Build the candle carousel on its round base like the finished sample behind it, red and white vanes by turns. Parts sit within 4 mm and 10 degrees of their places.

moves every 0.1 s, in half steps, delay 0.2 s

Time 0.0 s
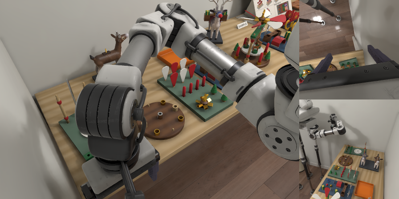C542 R483607300500600500417500444110e509559386

hold
R500494500
R500480500e500482500
R500466500e500464500
R500460500e500456500
R500466500e500462500
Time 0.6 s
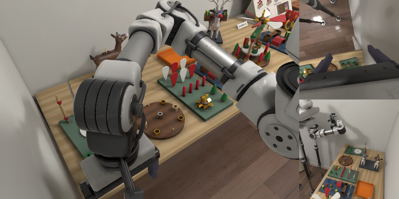C542 R483603300500600500417500444110e509555386

R500478500e498478499
Re498494499
R500500500
hold
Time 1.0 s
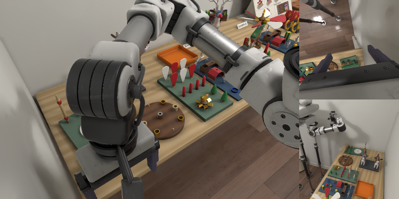C542 R483598300500600500417500444110e508549386

hold
R501486503
R506472508
R523460526
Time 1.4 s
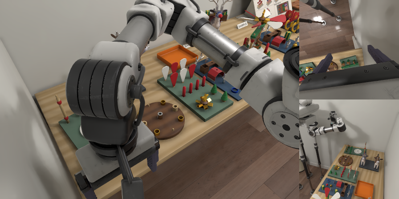C542 R483597300500600500417500444110e509549386

R539452547
R554458566
R565472576
R565484578e610496555
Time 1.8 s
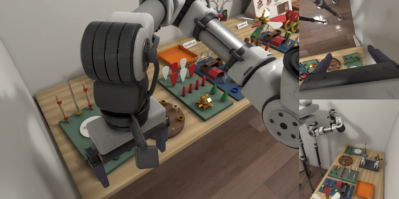C542 R491588309500600500417500444110e519548393

R559492570e609496546
R545496550e576506531
R525500532e551500517
R510502514e530492506
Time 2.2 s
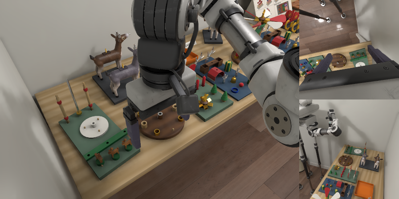C542 R503585324499600500417500444110e540549404

hold
hold
R500500500
B500500499
B501503490
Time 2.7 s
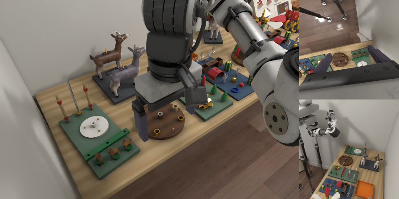C542 R504585326500600500417500444110e544548404

B503507474
B506511457
B507514446
R499500502 B508516441
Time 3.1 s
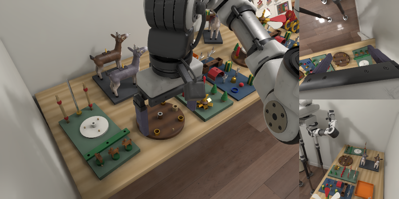C542 R506585332500600500413500450110e550548408

B507515443
B506512453
B504508468
B502504485
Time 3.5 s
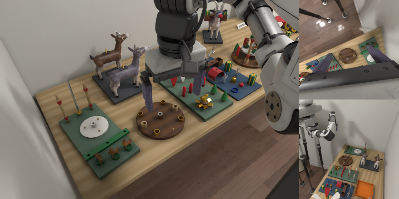C542 R510585346500600500406500466110e567548413

hold
hold
hold
hold
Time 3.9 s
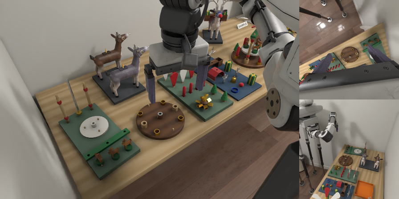C542 R511585348500600500405500468110e569548414

R505506510
R514512521500502500460e540506500
R526524542500508500460e572512498
R537532561500514500460e606510491
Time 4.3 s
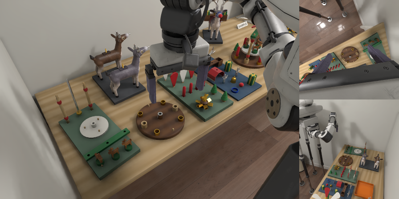C542 R512587350500600500405500468110e573549414

R545540574500520500500e621522483
R549544581500528500500e628522470
R550546584500530500460e625518459
R550546584502530501460e609528458
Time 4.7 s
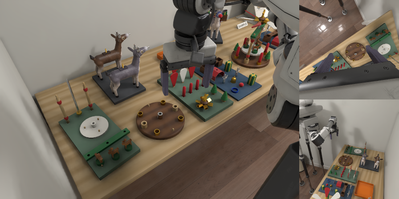C542 R521595366500600499401500483086e598553411

R551546582503530499471e593540461
R553548583501530498500
R550548584500532500500
R550548584502532501500
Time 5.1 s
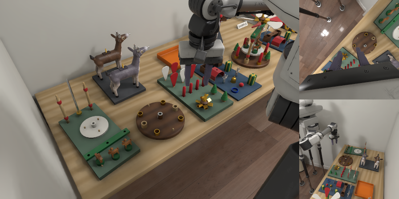C542 R532605384500600499400500506043e620562401

R550548584503530499500
R550548584503530499500
R548548583502530501500
R549548581500530500500
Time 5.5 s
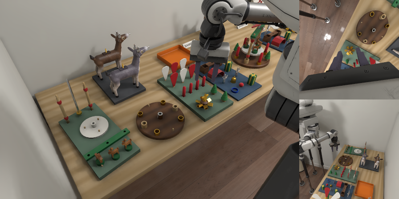C542 R543616402500600500404500529043e632570392

R551550582500530500500
R549552581503530499500
R547554581503532499500
R546554578500530500500
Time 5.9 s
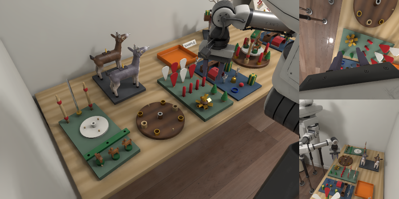C542 R554627419500600500413500550043e638576386

R541552573500524500500
R537550561502516501500
R522540541502510501500
R511526523
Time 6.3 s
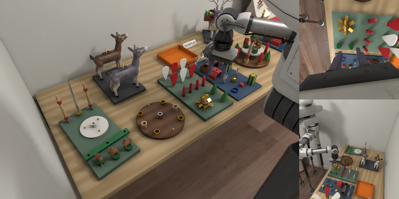C542 R563639435500600499424500564043e639582385

R503512509
hold
hold
hold
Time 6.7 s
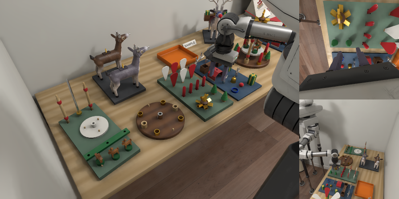C542 R564642438500600500425500566043e639583385

R500500500
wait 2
R499510497
R499522497
R499534497
R497542497
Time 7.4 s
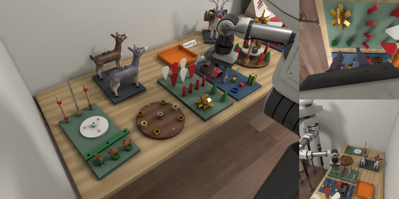C542 R564645438500600500425500566043e639584385

R499550497e497532497
R500552500
R500552500
R500546500503502499500
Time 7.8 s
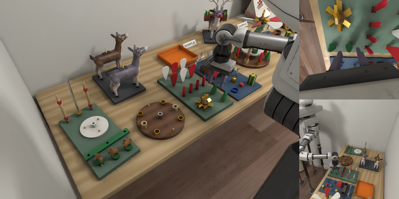C542 R564655437500600500425500566043e638590385

R500536500
R500524500500500500500
R500512500
hold
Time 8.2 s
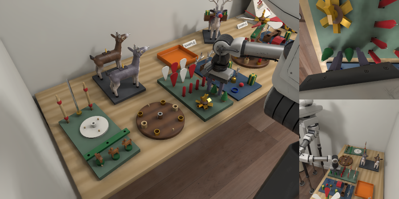C542 R564663437500600500425500567043e637593384

hold
R500500500500500500460
R500500500500500500460
R500500500500500500460
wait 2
R500500500500500500473
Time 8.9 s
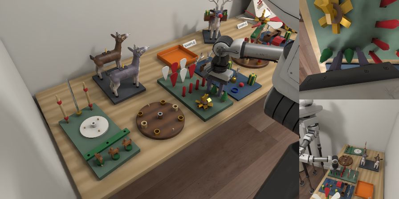C542 R564663437500600500425500566034e637594384

hold
hold
R500488500
R498474499
R492458498500498500500
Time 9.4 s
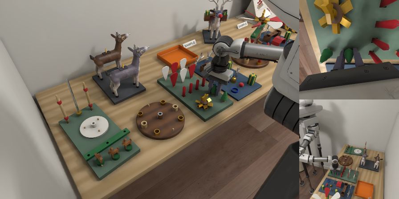C542 R564663437500600500425500566026e637593384

R482446496500496500500
R457446490500490500500e484480524
R431452486500484500500e469488538
R413466482500482500500
